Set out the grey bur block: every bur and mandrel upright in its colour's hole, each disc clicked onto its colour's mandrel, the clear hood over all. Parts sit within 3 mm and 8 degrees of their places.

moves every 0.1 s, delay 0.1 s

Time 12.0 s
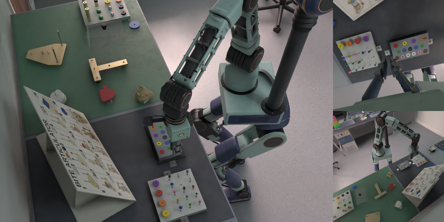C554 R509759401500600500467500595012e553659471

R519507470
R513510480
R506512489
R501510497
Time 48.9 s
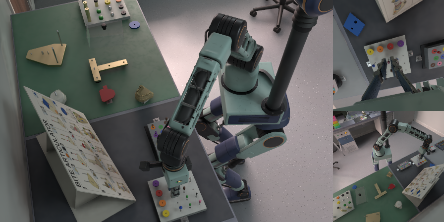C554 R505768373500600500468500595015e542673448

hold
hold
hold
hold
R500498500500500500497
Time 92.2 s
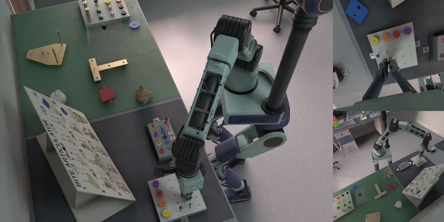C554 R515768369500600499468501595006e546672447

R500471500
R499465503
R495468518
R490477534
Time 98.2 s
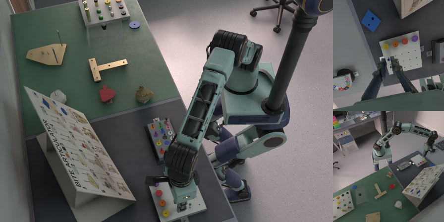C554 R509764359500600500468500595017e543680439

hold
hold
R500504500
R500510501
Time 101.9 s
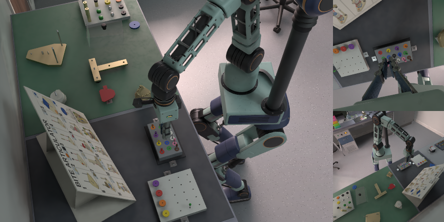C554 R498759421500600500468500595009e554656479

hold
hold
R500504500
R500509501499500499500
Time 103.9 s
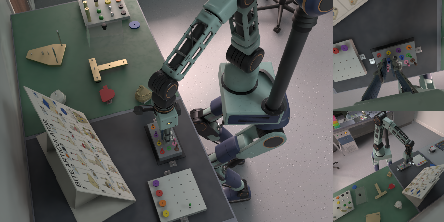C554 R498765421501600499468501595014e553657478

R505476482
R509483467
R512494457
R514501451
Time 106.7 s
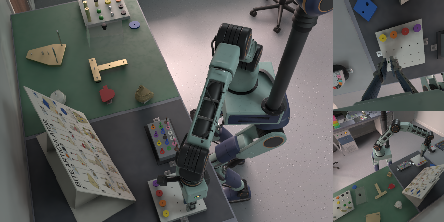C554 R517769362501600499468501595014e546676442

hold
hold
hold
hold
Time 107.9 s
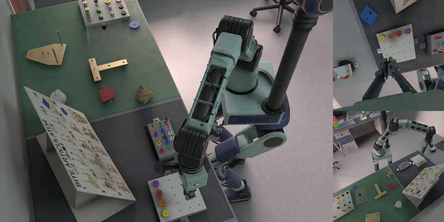C554 R515752368501600499468501595006e547670449

R487496545
R486500548501500500500
R486500549
R486500548
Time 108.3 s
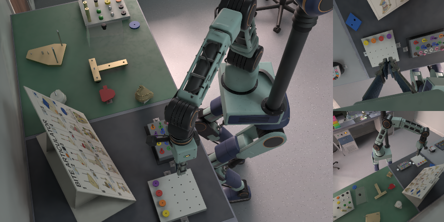C554 R508751388501600499468502595006e550662464

R486500547
R487500547
R487501546
R490509536
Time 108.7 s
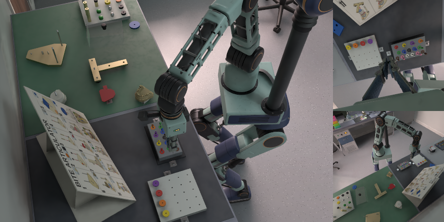C554 R502751409500600499468502595006e554657476

R493517524
R497519511
R499515503
R500508500
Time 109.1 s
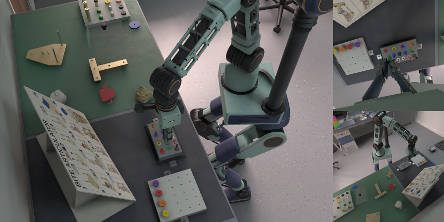C554 R500759415501600499468501595006e553657477

hold
hold
R501504500
R501509500500500501500
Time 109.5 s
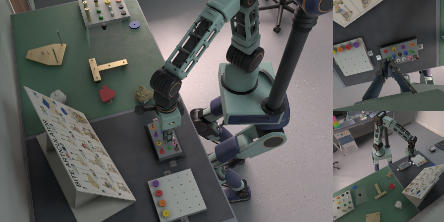C554 R500760415501600499468501595006e553657477

R500511500
R500510500
R500510500
R500510500
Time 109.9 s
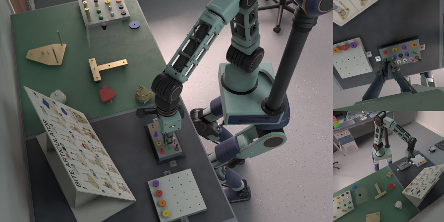C554 R500764415500600499468501595006e552657476

R500509500
R500508500
hold
R500501500
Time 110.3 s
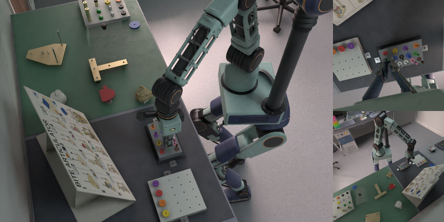C554 R500767415500600499468501595006e551658475

hold
hold
R500500500500500500510
R500500500500500500506
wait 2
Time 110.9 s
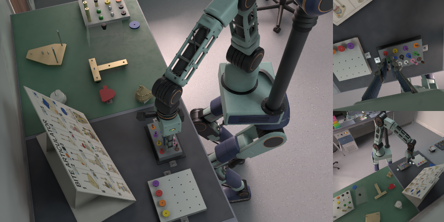C554 R500767415500600499468501595014e551658475

hold
hold
R500495500
R500484500
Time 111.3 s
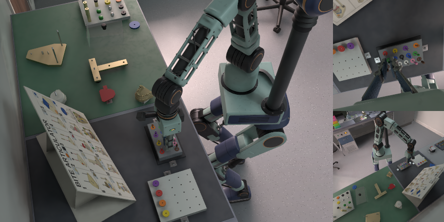C554 R500767415500600499468500595012e552658475

R499477494500498500500
R498478483500495500500
R497485474500490500517
R497494471500486500500
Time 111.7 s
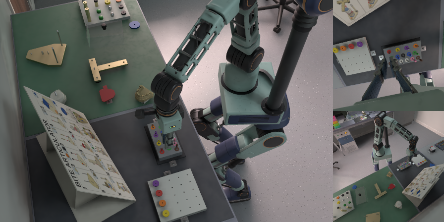C554 R500758408500600499460501592013e551658474

R497501472500484500500
R497502473500483500500
R497501474500482500500
R497501476500482500500
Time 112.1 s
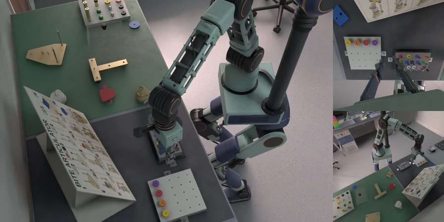C554 R499758397500600500438500579029e546662466

R497502477499483500500
R498501478499483500500
R498501478500483500500
R497501477500483500500e493511484
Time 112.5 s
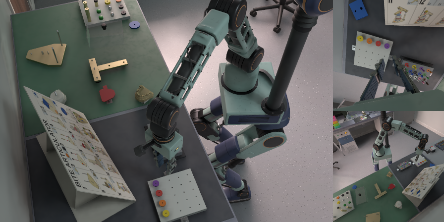C554 R498758387500600500420500559029e541666460

R497502476499483500500
R498501475499483500500
R497501472500483500500
R496502467500482500500
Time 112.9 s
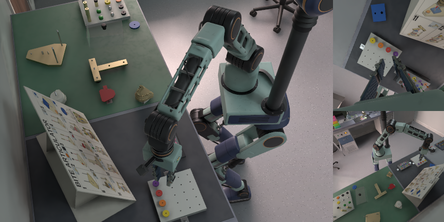C554 R497759375501600499407501536029e537673452

R496508468499486500500
R497517475499493500500
R498521484
R499519493
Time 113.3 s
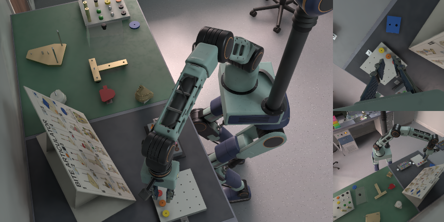C554 R496765364501600499403501524029e533682443

R500512499
hold
hold
hold
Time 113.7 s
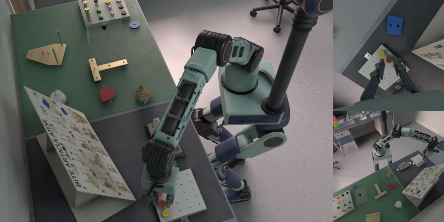C554 R496768364501600499403501524029e533682443

hold
R500505500501500501500
R500509501
R500510501
R499508500
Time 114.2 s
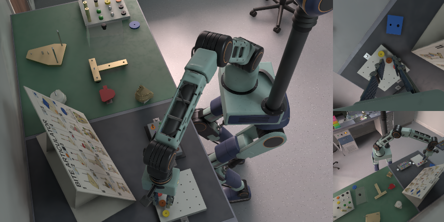C554 R496770364500600500403500524029e533683442

R500506500
R500503500
hold
R500500500500499500483
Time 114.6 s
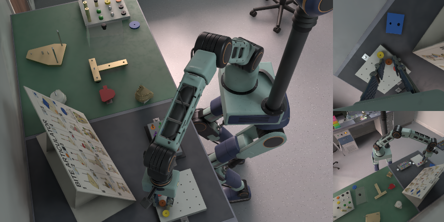C554 R496772364500600500403500524029e533683442

hold
hold
hold
hold
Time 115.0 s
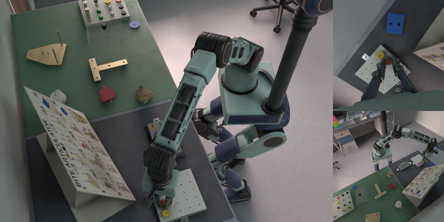C554 R496773364500600500403500523021e533683442

hold
R500498500
R500491500
R500481501
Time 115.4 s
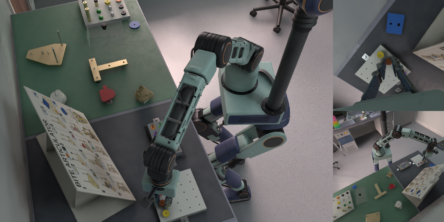C554 R496772364500600500403500523020e533683442

R499471508
R498466518500501500500
R496475534500502500500
R495488548500504500500
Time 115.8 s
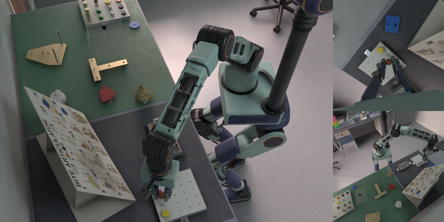C554 R495759370500600499403500524020e535675450

R494497555500506499500
R494499556501508499500
R494500556501509500500
R494500555501509500500
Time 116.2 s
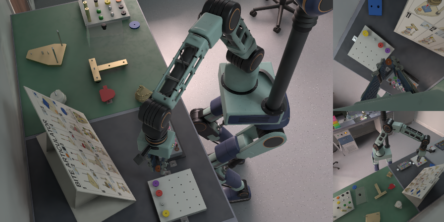C554 R492758393500600499406500534020e541664466

R494499556501508499500
R494500555501506499500
R494500554501504500500
R495501554
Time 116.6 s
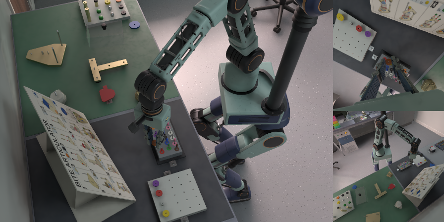C554 R488758418500600499410500544020e548658479

R496505545
R496510534
R498514519
R499513506
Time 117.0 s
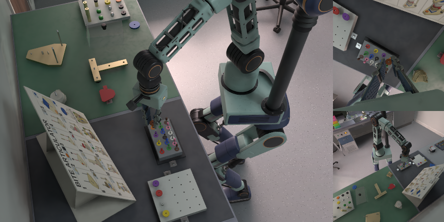C554 R486761435500600499410500544020e551656484

R499509500
hold
R501500500
hold
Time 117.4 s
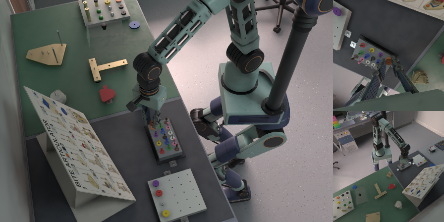C554 R486764436500600500410500544020e550657483

hold
hold
R499501500
R499502501
R500503501
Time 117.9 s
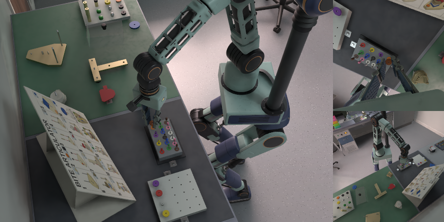C554 R486764436500600500410500544020e550657483

R500504500
hold
R500501500500500499500
hold
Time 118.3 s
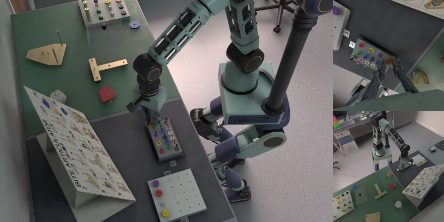C554 R486766436500600500410500544020e549657483

hold
R500503500
R500505500
R501506501
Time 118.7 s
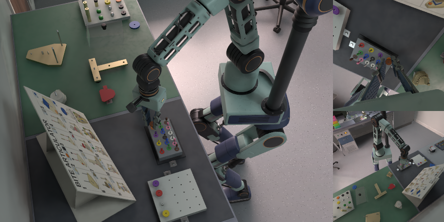C554 R486766436501600500410501544020e548657483

R501506501
R501506501
R500506500
R500504500
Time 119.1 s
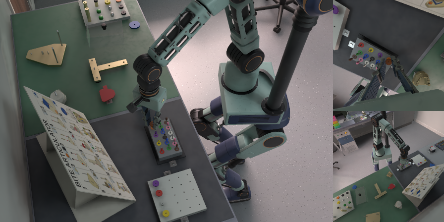C554 R486767436500600500410500544020e548657483

R501501500
hold
hold
R500501500500500500510
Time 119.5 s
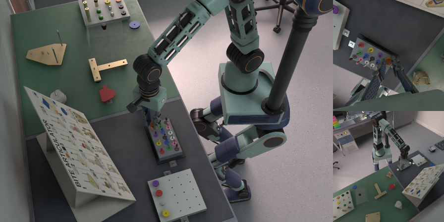C554 R486767436500600500410500544020e549657483

R500501500500500500505
R500500500
hold
R500498500
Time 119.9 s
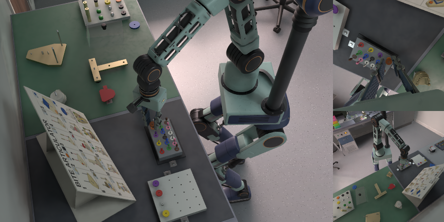C554 R486767437500600500410500544025e549657483

R500489500
R500480498
R500478486
R501482472500498500504
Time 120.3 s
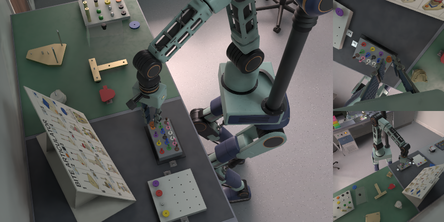C554 R486760434500600500410500544025e550656483

R502492460500496500500
R502499452500494500500
R501502448500493500500
R502502448500492500500
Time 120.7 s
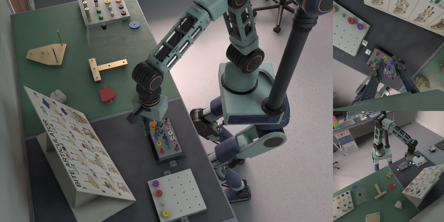C554 R487758415500600500407500537029e544660475

R503502449499492500500
R502503449499492501500e487515471
R502503450499494501500
R502504452499495500500
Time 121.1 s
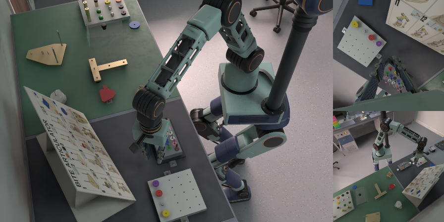C554 R489759392500600500403500526029e538667462

R501513465
R500522479
R500522490
R500516497
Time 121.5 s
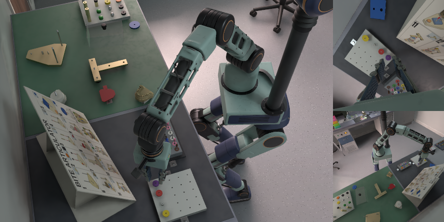C554 R490766381501600500403501524029e533674454

R500508501
R500502501
hold
hold
R500504500500499500500
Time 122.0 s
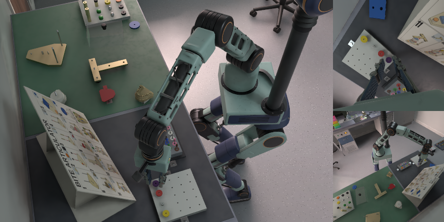C554 R490768381500600499403500524029e533674454

R500508500
R500510500
R500509500
R500506500
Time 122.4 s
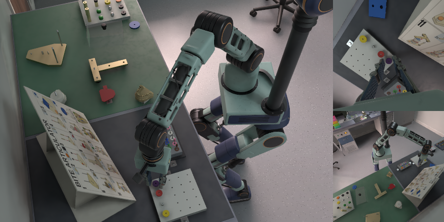C554 R490771381500600499403501523029e533674453

R500503500
hold
R500500500500500501483
hold
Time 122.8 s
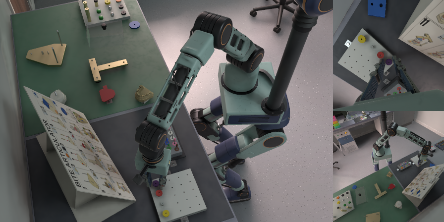C554 R490773381500600499403500523029e533674453

R500500500500500500500
hold
hold
hold
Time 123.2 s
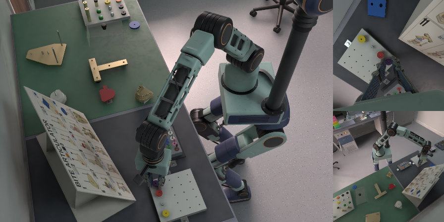C554 R490773381500600499403500523020e533675453

R500498500
R500491500
R500481501
R500471508
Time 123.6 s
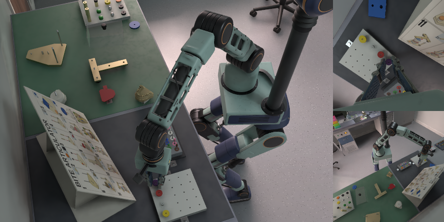C554 R490769381500600499403500523020e533673454

R500466518
R501475534
R501488548
R501496555
